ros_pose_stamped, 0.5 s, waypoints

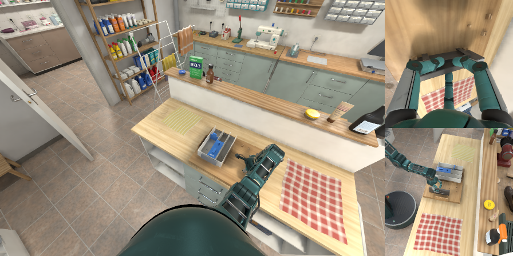R 474 -353 110, 36 -24 -90, 37 -85 37, 26, tips 0 -20 152, 16 9 153, -22 13 153. Base. Camera 108 -2 869, 66 -2 -75, -3 -100 0
pose: {position: {x: 0.4737, y: -0.3531, z: 0.1104}, orientation: {x: 0.950, y: 0.222, z: 0.150, w: 0.160}}
gripper: {position: 0.0259}
thumb: {thumb_x: 0.0000, thumb_y: -0.0199, thumb_z: 0.1520}
index: {index_x: 0.0156, index_y: 0.0090, index_z: 0.1527}
middle: {middle_x: -0.0223, middle_y: 0.0129, middle_z: 0.1527}
base: {forward: 0.0000, left: 0.0000, turn_left: 0.000}

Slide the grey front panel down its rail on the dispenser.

pose: {position: {x: 0.4738, y: -0.3530, z: 0.1104}, orientation: {x: 0.950, y: 0.223, z: 0.150, w: 0.160}}
gripper: {position: 0.0198}
thumb: {thumb_x: 0.0000, thumb_y: -0.0211, thumb_z: 0.1529}
index: {index_x: 0.0064, index_y: 0.0036, index_z: 0.1529}
middle: {middle_x: -0.0222, middle_y: 0.0122, middle_z: 0.1525}
base: {forward: 0.0002, left: 0.0000, turn_left: 0.000}
